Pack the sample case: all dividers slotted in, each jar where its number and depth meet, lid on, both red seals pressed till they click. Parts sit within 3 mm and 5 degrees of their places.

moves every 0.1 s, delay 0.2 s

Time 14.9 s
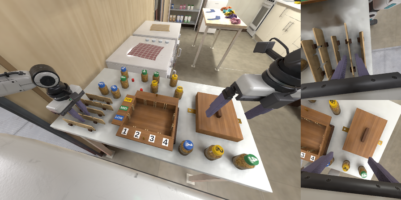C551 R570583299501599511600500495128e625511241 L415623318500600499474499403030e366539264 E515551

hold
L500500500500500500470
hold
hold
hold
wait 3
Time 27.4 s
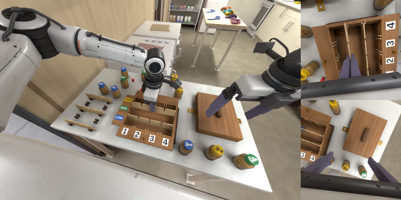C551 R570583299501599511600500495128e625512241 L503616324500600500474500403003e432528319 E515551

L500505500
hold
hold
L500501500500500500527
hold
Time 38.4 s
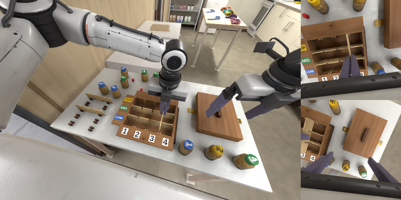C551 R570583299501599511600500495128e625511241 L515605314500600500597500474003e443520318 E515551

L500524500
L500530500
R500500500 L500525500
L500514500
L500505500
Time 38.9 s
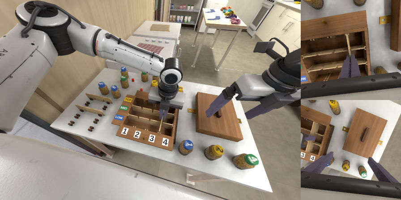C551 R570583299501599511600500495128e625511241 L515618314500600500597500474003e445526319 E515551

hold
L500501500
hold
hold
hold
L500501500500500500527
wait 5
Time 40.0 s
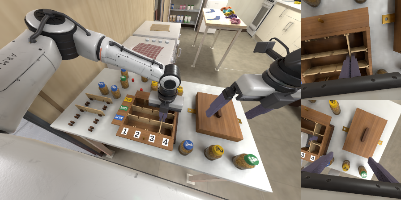C551 R570583298501599511600500495128e625511241 L515620314500600500597500474003e445526319 E515551

hold
hold
L500493500
L500480500
L499468500500502500500
L499459500500506500500e492478496
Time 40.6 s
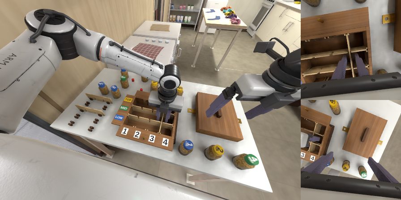C551 R570583298501599511600500495128e625511241 L515619314500600500597500474030e445526319 E515551

L491460501500511500500e485480496
L479469503500515500500e475485496
L467480506499517500500e465492496
L459488507499518500500e459497494
L456493507500518501500
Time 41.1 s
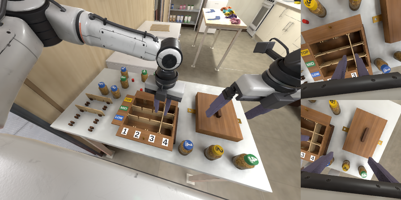C551 R569583298501599511600500495128e625511241 L511601314500600500592500460030e437517318 E515551

L456497506500519501500
L456500506500519501500
L455502507500519500500
L455502507500519500500e459507482
L455503506500518501500e462506480
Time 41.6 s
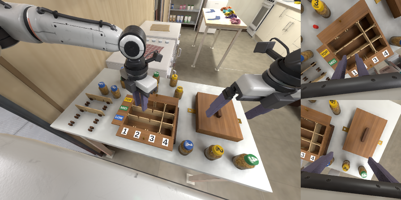C551 R570583298501599511600500495128e625511241 L485597318500600500570500428030e408519311 E515551

L456504507500518501500e463508478
L456505508500519501500e466511477
L456506507500519501500e467512475
L456507507500519501500e470512474
L456507506500519500500e471513471
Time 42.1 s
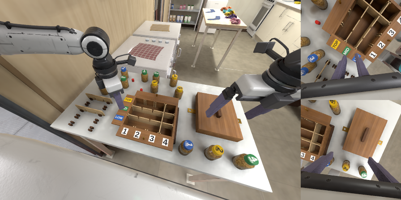C551 R570583298501599511600500495128e625511241 L461599322500600499541499409030e388524298 E515551

L456508507501519500500e474513470
L457509507501519501500
L457510507500519501500
L457512506500519501500
L458514506500519501500
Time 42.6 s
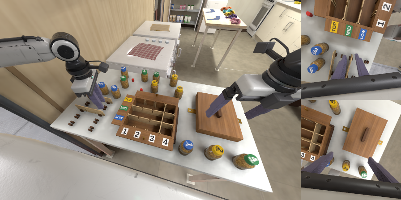C551 R570583298501599511600500495128e625511241 L437603326500600500506500400030e374531282 E515551

L464516506500517500500
L473517505500514500500
L484513503501510501500
L493506501
hold
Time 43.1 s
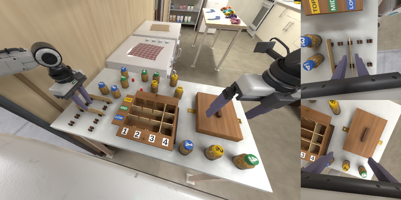C551 R570583298501599511600500495128e625511241 L419611328501600499478499402030e369536273 E515551

hold
hold
L501513501
L501526501500500499500
L501527501
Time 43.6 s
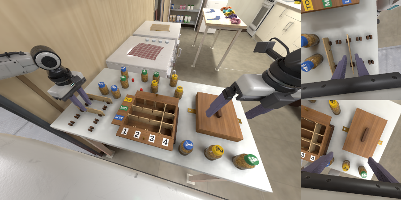C551 R570583298501599511600500495128e625511241 L418615329500600500474500403030e369536273 E515551

L500519500
L500510500
hold
hold
hold
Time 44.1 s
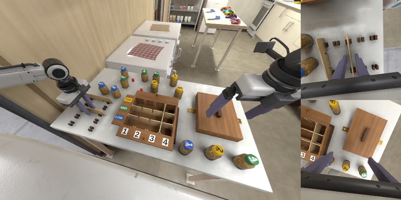C551 R570583298501599511600500495128e625511241 L418623329500600500474500403030e370537274 E515551

L500500500500500500470
hold
hold
hold
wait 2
L500493500
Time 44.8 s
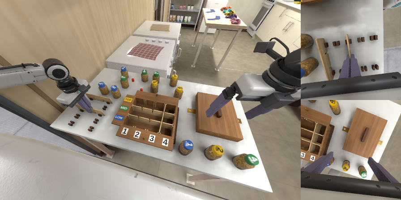C551 R570583298501599511600500495128e625511241 L418623329500600500474500403003e370537274 E515551

L501481500500498500500
L505471499500493500500
L512467499500486500500
L521470497499482500500
L529476496499481500500e509490517
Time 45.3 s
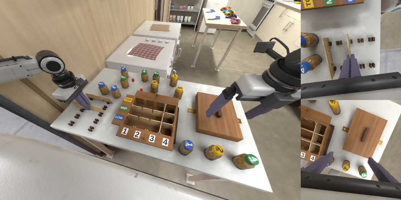C551 R570583298501599511600500495128e625511241 L419614329500600500481500402003e369536273 E515551

L534482496500481500500e511486520
L536486495500481500500e513488523
L537489495499481500500e517489526
L538493494499481500500e518489526
L538494495500481500500e519490525
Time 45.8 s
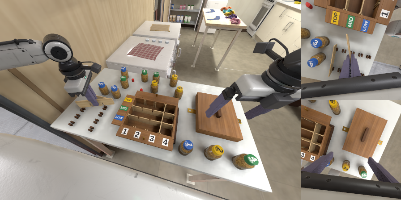C551 R570584298501599511600500495128e625512241 L438603326500600500520500402003e376530285 E515551

L538494495500481499500e522490525
L539496495500480499500e525487525
L539497495500480499500e526489524
L539498495500481499500e528491523
L539498495500481499500
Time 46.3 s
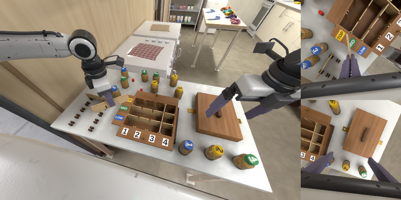C551 R570583298501599511600500495128e625511241 L459600323500600500554500416003e389524299 E515551

L538499495500481500500
L539499495500481500500
L539500495500480499500
L539501495500480499500
L538502495500481499500e538495514
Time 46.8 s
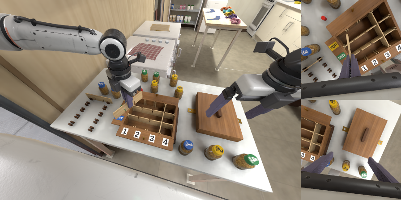C551 R570583298501599511600500495128e625511241 L481600321500600500580500440003e407520311 E515551

L539503495500481499500e539495512
L535505496500482499500e534497509
L528509496500485499500
L518508497500490499500
L507504499500495500500
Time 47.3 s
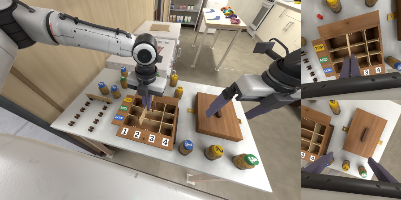C551 R570583298501599511600500495128e625511241 L500603318500600500595500470003e426518317 E515551

hold
L500500500
L500500500
L500505500
L499514500
L499519500
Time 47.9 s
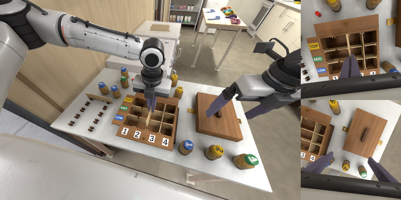C551 R570583298501599511600500495128e625511241 L502604318500600500597500475003e429519317 E515551

L499519499
L500521500501501500500
L500529500
L500528500e504511502
L500519500
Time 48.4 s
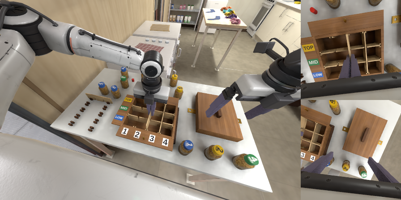C551 R570583298501599511600500495128e625511241 L501613318500600500597500474003e430524318 E515551

L500509500
hold
hold
hold
L500501500500500500527
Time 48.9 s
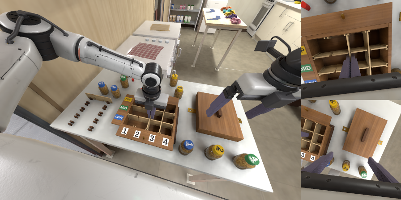C551 R570582299501599511600500495128e625511241 L501621318500600501596500474003e431527319 E515551

hold
hold
hold
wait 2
L500493500
L500482500
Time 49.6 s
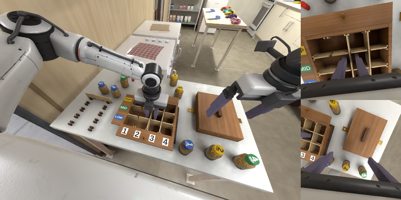C551 R570582298501599511600500495128e625511241 L501621318500600501596500474030e431527319 E515551

L498471500500503500500
L496465501500509500500
L490466505500514500500
L481472508500517500500e477486493
L473480511499518500500
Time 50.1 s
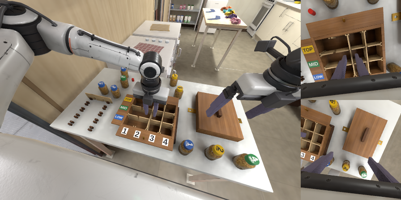C551 R570582298501599511600500495128e625511241 L501610318500600501595500468030e428522318 E515551

L468489513499518500500
L465497514500518500500
L465499515501518500500
L465500515500518501500
L465501515500518501500e474503487
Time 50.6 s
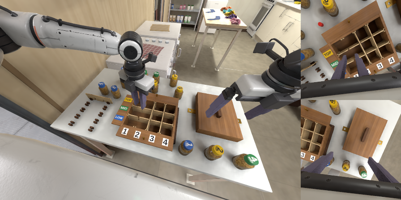C551 R570583298501599511600500495128e625512241 L484602325501600500577499436030e409521311 E515551

L465501515500518501500e475503486
L465501514500519501500e475504485
L465501514500519500500
L465502515501518500500
L465503515501518501500
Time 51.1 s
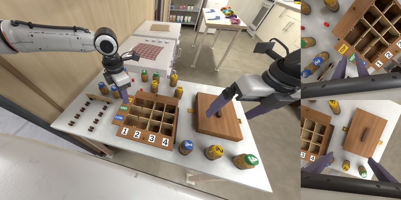C551 R570583298501599511600500495128e625511241 L465602332501600500551499414030e394524303 E515551

L465503515500518501500
L465503515500518501500
L465504514500518500500
L466505514500518500500e487503487
L466506515501518500500e489502488
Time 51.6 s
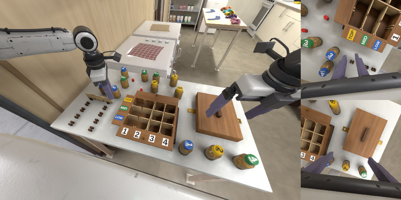C551 R570583298501599511600500495128e625511241 L446603341500600500519500402030e385528295 E515551

L467508515501519500500
L467511514500519501500
L471514512500517501500
L480517508501514500500
L488514504501509500500
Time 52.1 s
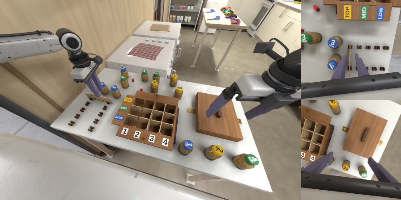C551 R570583298501599511600500495128e625511241 L428608348501600499485499401030e380531291 E515551

L495507502
L500502501500501501500
L501500500
hold
L500507500
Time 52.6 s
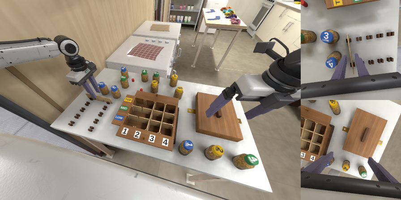C551 R570583298501599511600500495128e625511241 L423613350500600500474500403030e380532290 E515551

L501520501
L501526501
L500523500
L500515500
L500506500
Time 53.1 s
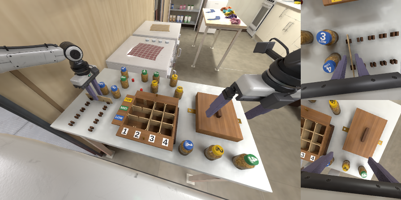C551 R570583298501599511600500495128e625511241 L424621350500600499474499404030e381534292 E515551

hold
hold
L500500500
L500500500501500500470
hold
L500500500500500500500
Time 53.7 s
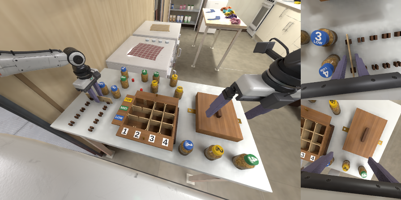C551 R570583298501599511600500495128e625511241 L424624350500600500474500404030e381535292 E515551

hold
hold
hold
L500498500
L500488500500499500500
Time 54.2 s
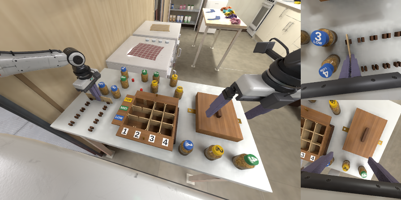C551 R570583298501599511600500495128e625511241 L424624350500600500474500403003e381535292 E515551

L501477500500496500500e499491498
L505471498500490500500
L510470496500484500500
L515474492499482500500
L521478490499481500500
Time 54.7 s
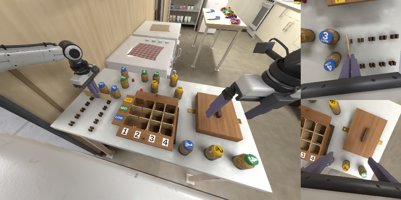C551 R570583298501599511600500495128e625512241 L425615350500600500481501402003e380532291 E515551

L525483489500481500500
L527487488500481500500
L529491487500481500500
L529494487499481500500e510492510
L530496487499481500500e513491512
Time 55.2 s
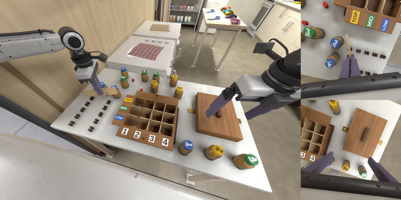C551 R570583298501599511600500495128e625512241 L436604345500600501516501401003e382529293 E515551

L530497486500480499500
L530498486500480499500
L530499486500481499500
L530500486499481500500
L530500487499481500500
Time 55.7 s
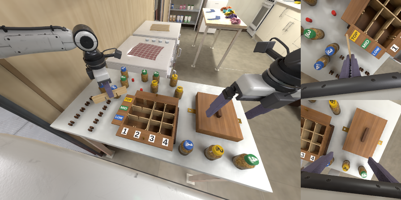C551 R570583298501599511600500495128e625511241 L454601336500600500553500415003e390525300 E515551

L530500487500481500500e518493513
L530500486500481499500e521493513
L530500486500481499500e521492512
L530501486500481499500e522495512
L530501487500481500500e525497513
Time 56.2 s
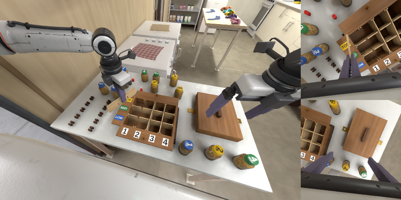C551 R570583298501599511600500495128e625511241 L470602329500600500580500440003e401522307 E515551

L530502487500481500500e524497512
L527503488500482499500e523498510
L521504490500485499500e519498507
L512503495499492500500
hold
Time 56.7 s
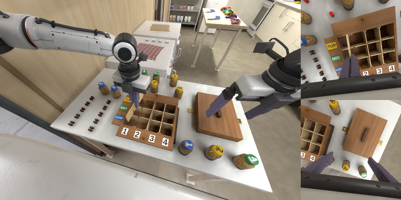C551 R570583298501599511600500495128e625511241 L484603323500600500594501467003e412520313 E515551

L500500500500500499500
hold
hold
L500509500
L500518500500500501500
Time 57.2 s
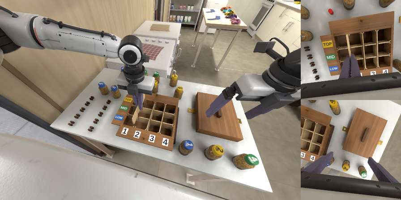C551 R570583298501599511600500495128e625511241 L488603321500600500597500474003e414520314 E515551

L500520500
L501518500
L500524500
L500530500
L500525500
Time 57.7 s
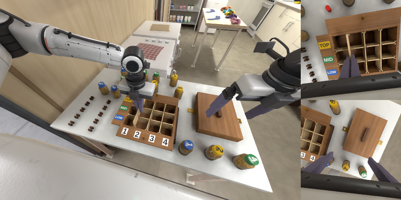C551 R570583298501599511600500495128e625511241 L488611321499600500597501474003e416524315 E515551

L500514500e502503501
L500505500
L500501500
hold
hold
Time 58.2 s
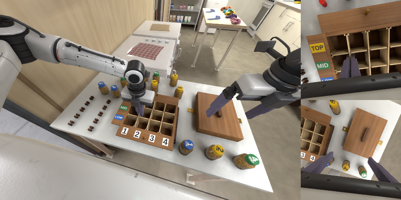C551 R570583298501599511600500495128e625511241 L488621321500600500597501474003e417527316 E515551

L500500500500500500540
L500500500500500500540
L500500500500500500540
L500500500500500500540
L500500500500500500540
L500500500500500500525
hold
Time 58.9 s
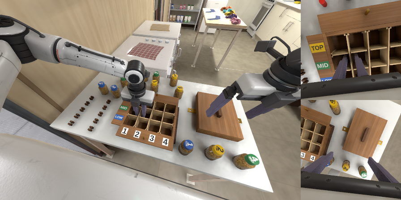C551 R570583298501599511600500495128e625511241 L488621321500600500597501474043e417527316 E515551

hold
hold
hold
L500494500
L500482500
L500469500500501500500
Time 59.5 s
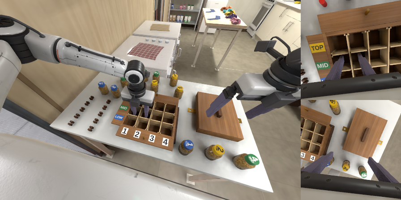C551 R570583298501599511600500495128e625511241 L488621321500600500597501474051e417527316 E515551

L500459499500504500500
L506457495500507500500
L515463488499510500500e512481500
L525472479499512501500e523483504
L533481473500513501500e533487506
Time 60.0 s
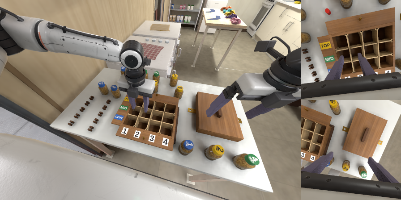C551 R570583298501599511600500495128e625511241 L489604320500600501595500469051e415520314 E515551

L537488469500513500500e539490505
L539493468500513500500e542492504
L539496468500513500500e544495503
L539499467499514499500e545497500
L540502467499514499500
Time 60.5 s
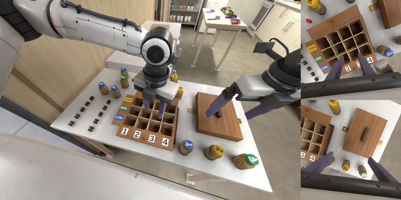C551 R570583298501599511600500495128e625511241 L506594306499600501585501447051e433514316 E515551

L539505468500513499500
L539508469500513499500
L538512469500514500500
L531515474500512500500
L521516483500509499500
